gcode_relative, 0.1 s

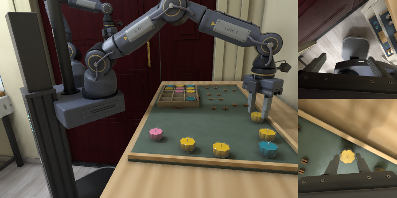R 374 -697 897, 0 0 -100, -31 -95 0, 43. L 308 162 1097, 0 0 -100, 0 -100 0, 110. Base. Camera -286 -938 1166, 59 74 -32, 77 -63 -5

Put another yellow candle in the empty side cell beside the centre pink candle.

T1 G91 G1 X-0.6 Y1.3 Z6.0 A0.0 B0.0 C0.0 S33.1
